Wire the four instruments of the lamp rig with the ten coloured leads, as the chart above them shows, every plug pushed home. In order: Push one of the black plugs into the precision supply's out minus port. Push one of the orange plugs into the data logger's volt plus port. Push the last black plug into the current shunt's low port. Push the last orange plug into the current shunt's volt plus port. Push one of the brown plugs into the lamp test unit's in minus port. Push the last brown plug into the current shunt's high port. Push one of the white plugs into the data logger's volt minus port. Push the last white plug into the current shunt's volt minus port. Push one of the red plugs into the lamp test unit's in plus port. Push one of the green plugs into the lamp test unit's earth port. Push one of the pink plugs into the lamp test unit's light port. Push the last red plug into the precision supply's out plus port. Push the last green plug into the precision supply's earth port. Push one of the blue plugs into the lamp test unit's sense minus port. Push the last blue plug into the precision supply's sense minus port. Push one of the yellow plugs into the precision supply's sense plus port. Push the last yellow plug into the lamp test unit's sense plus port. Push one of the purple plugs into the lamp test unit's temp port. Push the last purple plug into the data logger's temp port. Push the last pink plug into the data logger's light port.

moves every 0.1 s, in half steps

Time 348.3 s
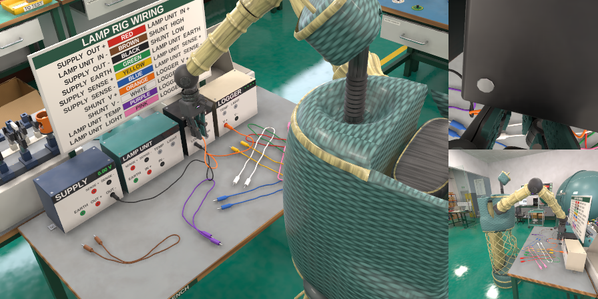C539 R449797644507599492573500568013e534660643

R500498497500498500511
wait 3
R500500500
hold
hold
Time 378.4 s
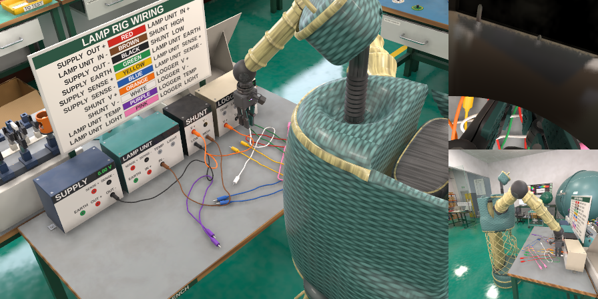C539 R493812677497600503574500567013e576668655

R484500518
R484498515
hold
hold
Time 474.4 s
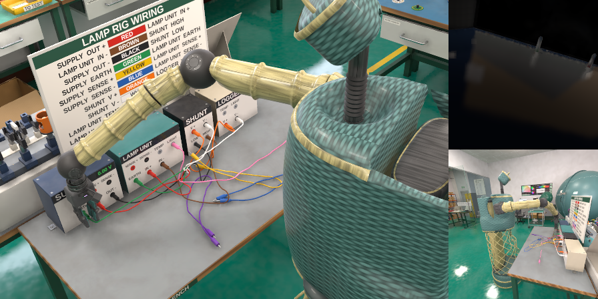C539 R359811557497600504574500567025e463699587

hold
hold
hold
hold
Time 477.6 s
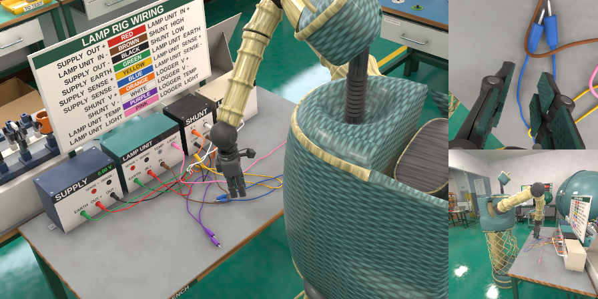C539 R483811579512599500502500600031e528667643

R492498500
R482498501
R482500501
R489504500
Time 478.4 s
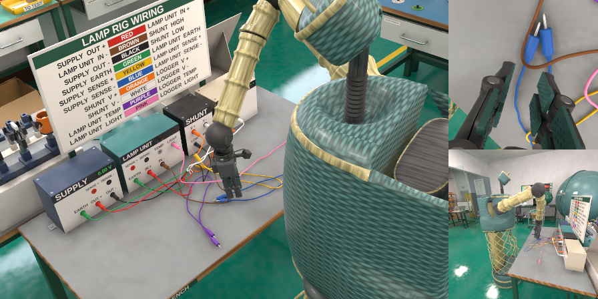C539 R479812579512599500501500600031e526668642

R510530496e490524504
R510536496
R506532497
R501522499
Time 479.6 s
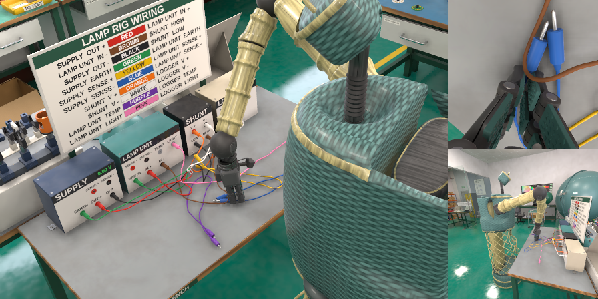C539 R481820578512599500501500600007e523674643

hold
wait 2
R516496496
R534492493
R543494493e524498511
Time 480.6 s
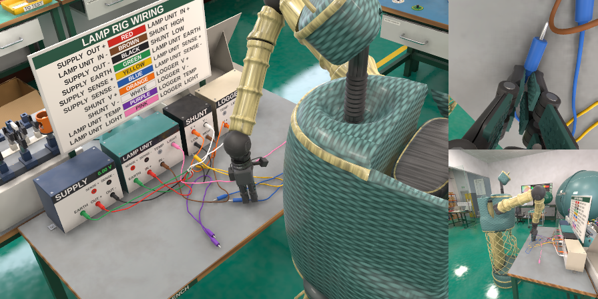C539 R493819577512599500501500600007e528673646

R509502498500500500521
hold
hold
hold
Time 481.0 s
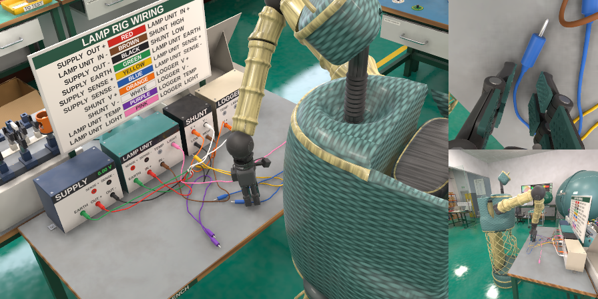C539 R494820576512599500501500600028e529674646

R497500497
R483500499
R470502500
R476500500
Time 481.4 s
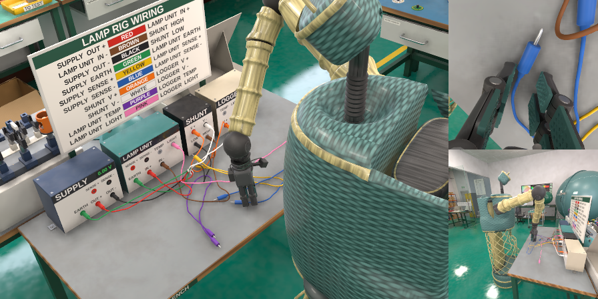C539 R491820576512599500501500600028e526674645

R492500500
hold
hold
R499500499
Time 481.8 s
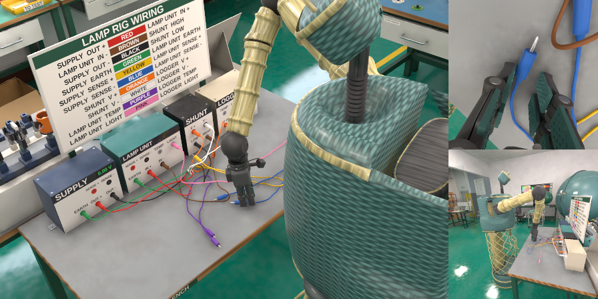C539 R490820576512599500501500600028e526673644

hold
hold
hold
R500490500
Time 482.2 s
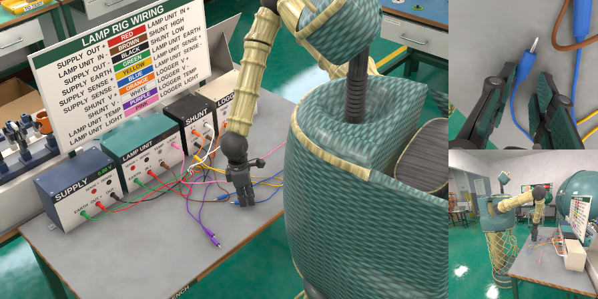C539 R490820576512599500501500600028e526673644

R499482499501502499500e510490502
R499484493500508497500e506496500
R496494487499514499500
R495508491500512500500
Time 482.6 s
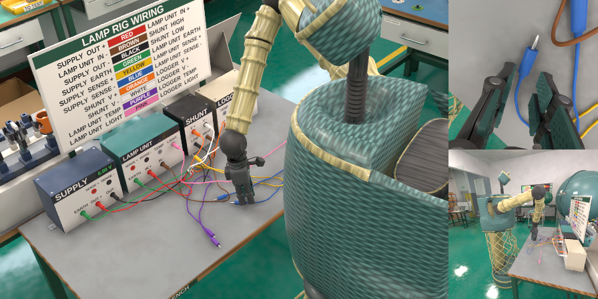C539 R490817575513599499506500600028e527672644

R499520496
hold
hold
R499500499
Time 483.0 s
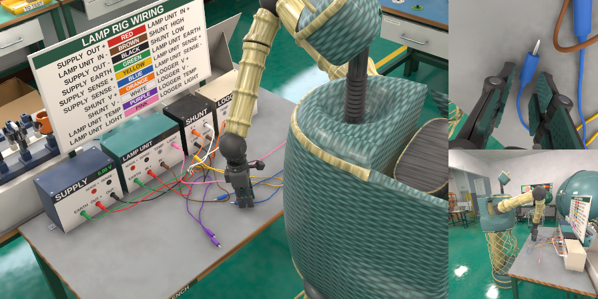C539 R489820575513599499509500600028e525674644

hold
hold
hold
R500498500500500500473
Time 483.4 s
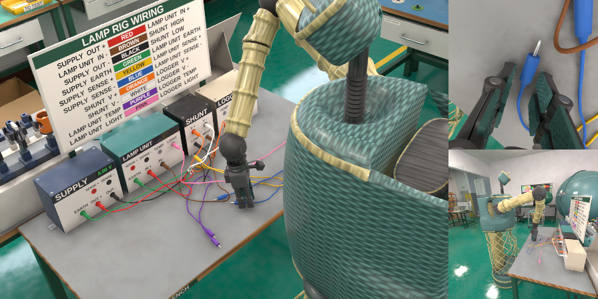C539 R489820574513599499509500600028e525675644

hold
R500500500
hold
hold
hold
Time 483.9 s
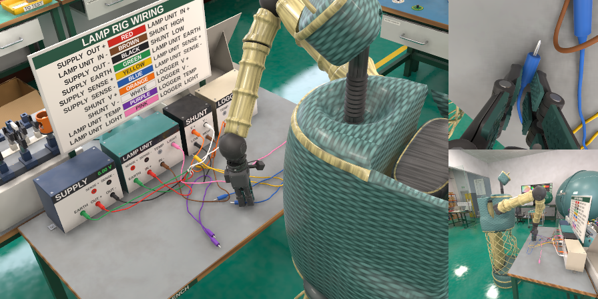C539 R489820574512599499509500600013e525674644

R491480502
R479462506500504500500
R450456513500516500500e510474496
R421460521500524500500e503484497
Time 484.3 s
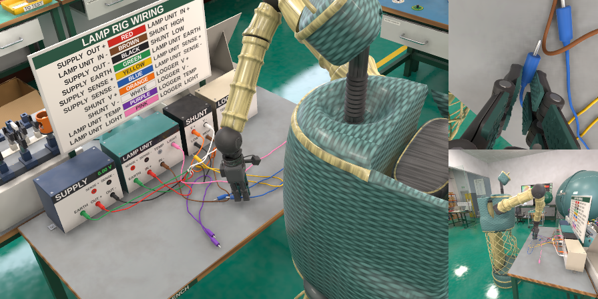C539 R484813576512599499514500599013e527670643

R398466528500532500500e490492493
R387472534500536500500e482498489
R382472535501540501500e475504488
R383470532501540501500e472504488
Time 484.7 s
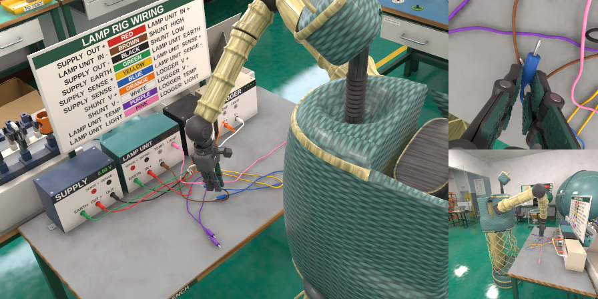C539 R461807583512599495539500592013e523669641

R383472532500540503500e465508483
R383472532500540503500e464506482
R384472531503538503500e461506479
R390472528503534503500e457512477
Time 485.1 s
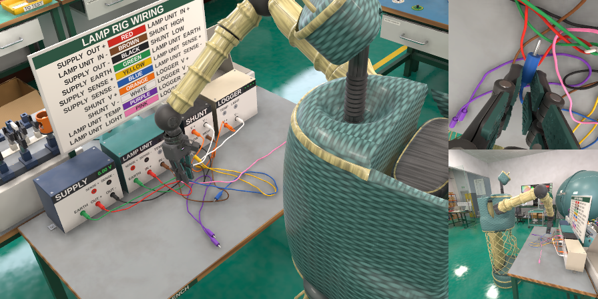C539 R435800590510599492564500577013e515671637

R408480530501524501500e467510482
R429486532501514501500e475512488
R455494528
R475498520501502501500
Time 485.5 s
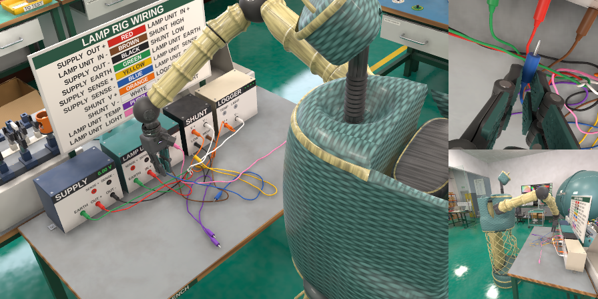C539 R420797596509599491573500568013e509674634

R488500511
hold
hold
hold
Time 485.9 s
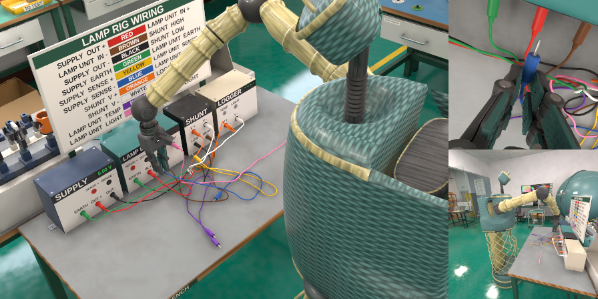C539 R418797598508599492573500568013e508674634

R490500509
R479500519
R478500520
R481498518
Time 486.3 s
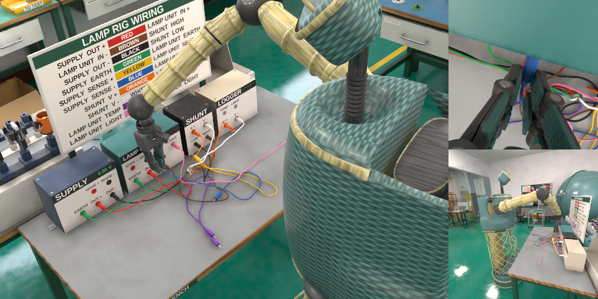C539 R414797601508599491573500568013e507675634

R485498516e501512504
R488498514e498514504
R485500516
R482500516
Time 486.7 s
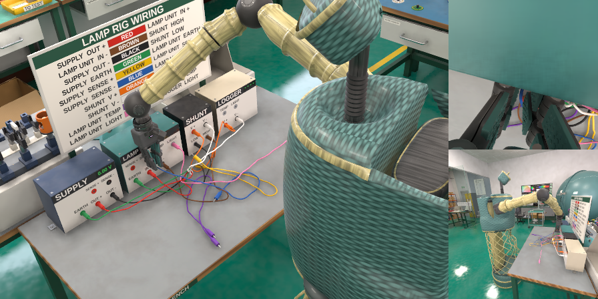C539 R411797604508599491573500568013e506678634

R484500515
R487500515
R488500514
R493500507
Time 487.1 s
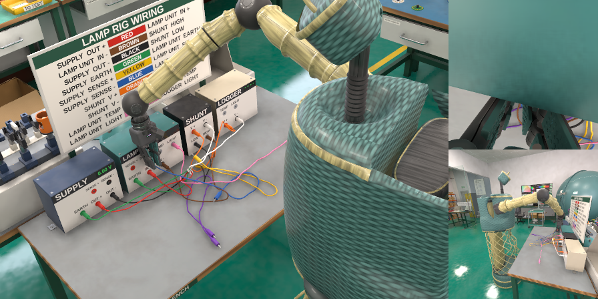C539 R410797606509599491573500568013e506679634

R494500505
R496500504
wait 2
R499500501
R501500499
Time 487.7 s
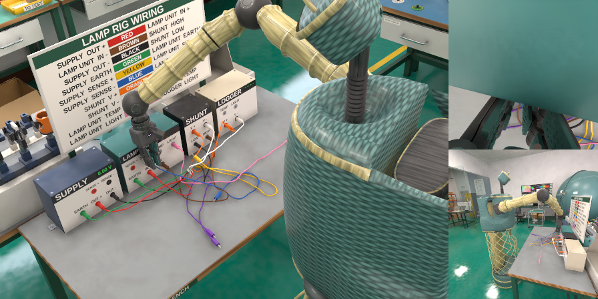C539 R410797606509599491573500568013e506679634

hold
hold
R501498499500500500511
hold
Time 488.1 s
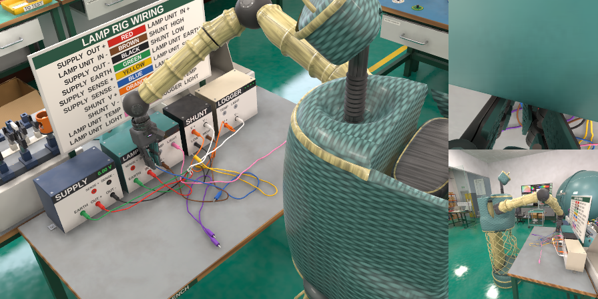C539 R410797606508599491573500568013e506678634

hold
R500500497
hold
hold
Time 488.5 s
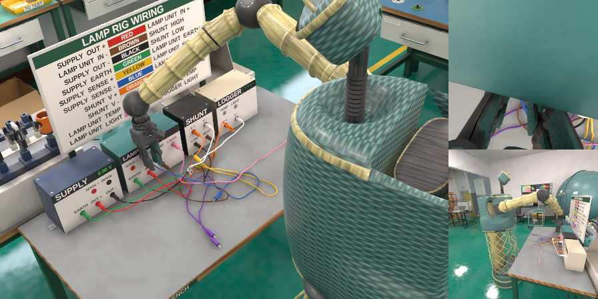C539 R410797605508599491573500568024e506678634

hold
R506480497
R514462495500494500500
R533464491499474499500e529480514
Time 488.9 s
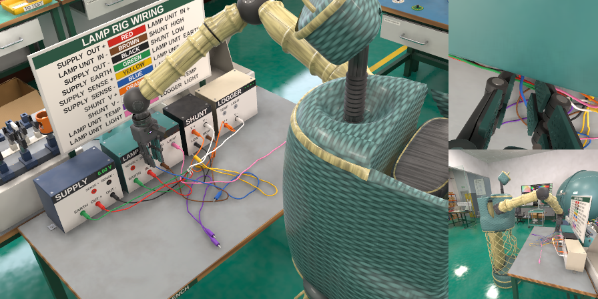C539 R413792605508599492570500571024e508675634

R550482489497454497506e533496521
R563502488497440497500e533500521
R570516487499434496500e532500520
R573522485499430496500e528504518
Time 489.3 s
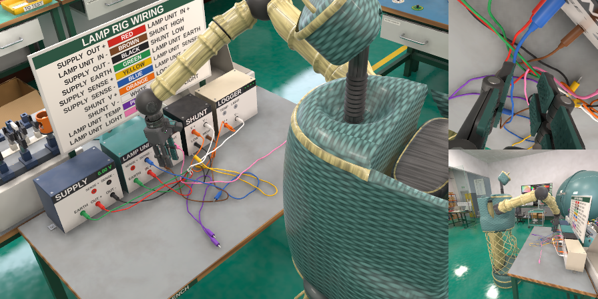C539 R427793602513599496532500595030e515674638

R570522485497430494500e523506517
R567522487499430493500e521504514
R566522489500430494500e519502512
R566520489502430496500e521498511
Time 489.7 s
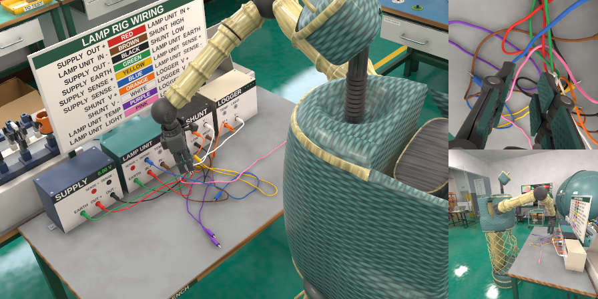C539 R441798599517599504480500598030e520675642

R567520487502430496500e519496509
R570522487502430496500e518496508
R570522487503430494500e518494508
R570524487503432494500e518496508
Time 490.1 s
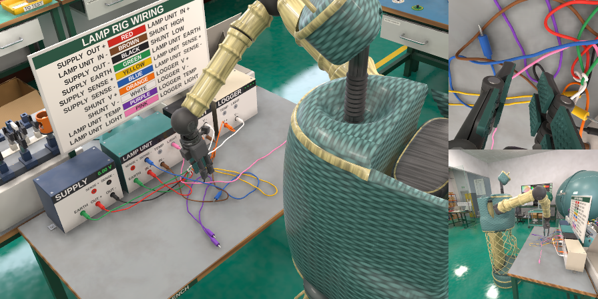C539 R456803597515598514433499574030e524674644

R569524486502438496500e518496508
R560524488502448496500e514498506
R546526491501462499500e507504505
R527526494501480499500e501510504
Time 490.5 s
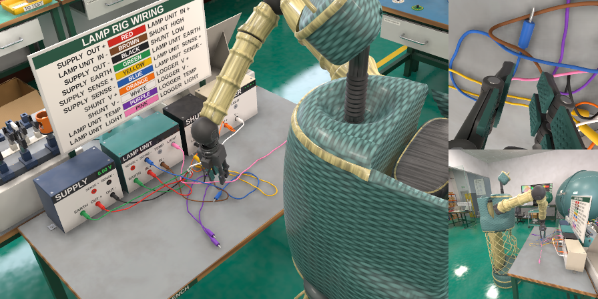C539 R468809595510597520412500547030e528674645

R514522495
R506514497
R501504499500500500500
hold
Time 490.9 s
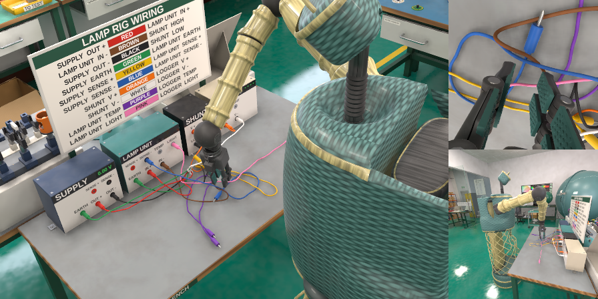C539 R469811594510597520411500546030e527675645

hold
R504514502500502500492
R510530505500504500500
R510534505
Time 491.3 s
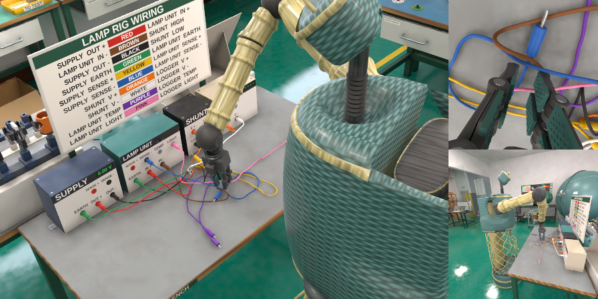C539 R470815595511597520412500547022e526677646

R505528506e501524507
R501520504e498518504
R501514501500500500490
hold
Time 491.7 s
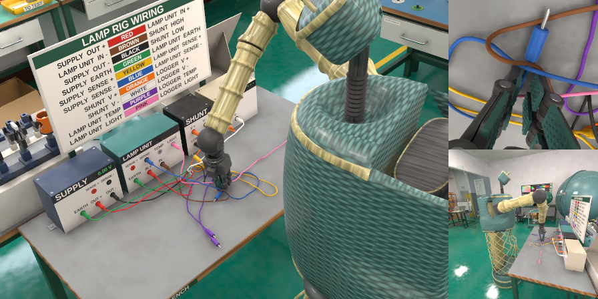C539 R470819596510597520412500547012e526680646

R501506499
R504504499500500500488
hold
R503504497
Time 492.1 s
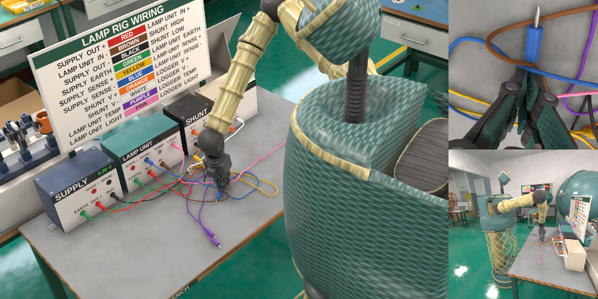C539 R470819596510597520412499548003e526681646

hold
hold
hold
R514500512499508499500
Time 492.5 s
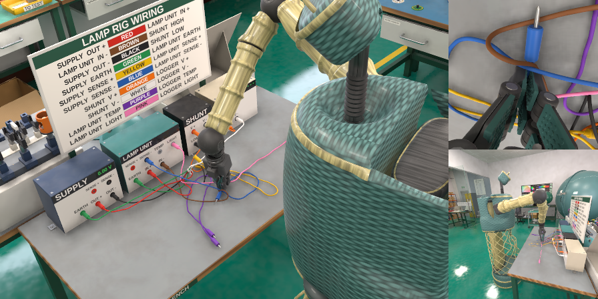C539 R471819596510597520412499548003e526681646

R527496527499516499500
R531496534499518499500e546500520
R528496531500516500500e545502519
R515500519501510499500
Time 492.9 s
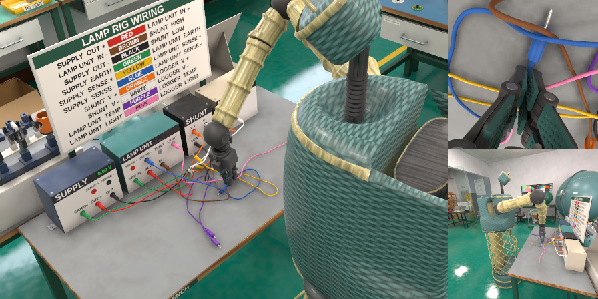C539 R477819603513598518419500558003e534681650

R504502507501504499525
R500502500
hold
hold
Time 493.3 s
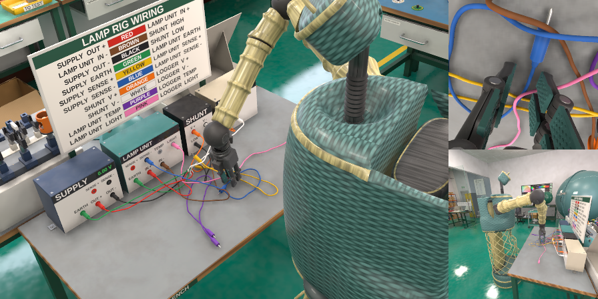C539 R477819603513597518419500559028e535681650

R499500499
R492502488496500504500
R484504480490500507500
R483504475488500508500
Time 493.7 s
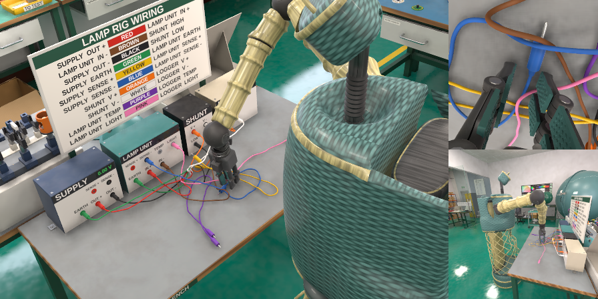C539 R475819600510599514419500559028e535681651

R484502477491500508500
R489500485494500505500
hold
hold
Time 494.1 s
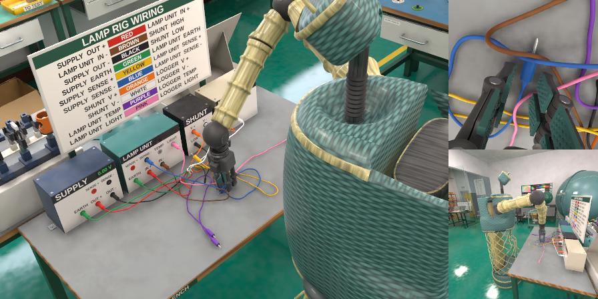C539 R473820598507599510419500559028e536682651

hold
hold
R501500499500500500472
Re507506505
